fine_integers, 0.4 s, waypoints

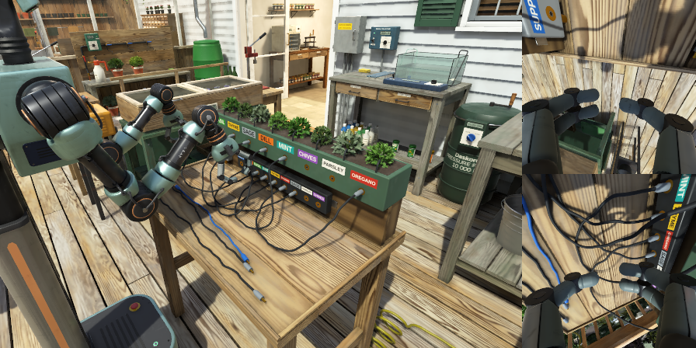R 515 -273 148, 32 -26 -91, 93 -9 35, 25, tips 0 -21 130, 12 20 130, -12 20 131. L 552 228 136, 28 12 -95, -96 1 -28, 24, tips 0 22 130, 12 -20 130, -12 -20 130. Base. Camera -2 -1004 629, 56 68 -47, 76 -65 -3
51471,-27347,14796,20516,17865,1020,2466,0,-2133,12981,1152,2049,13030,-1152,2038,13056,55249,22774,13597,-20224,20045,-1719,2448,0,2151,12977,1152,-1994,13020,-1151,-2020,13037,0,0,0

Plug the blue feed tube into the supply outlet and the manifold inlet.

51401,-27340,14840,20504,17864,1001,2472,0,-2153,12972,1152,2106,13067,-1151,2053,13042,55185,22788,13637,-20236,20053,-1729,2437,0,2165,12928,1152,-2029,13006,-1151,-2060,13048,-3433,-4677,-39
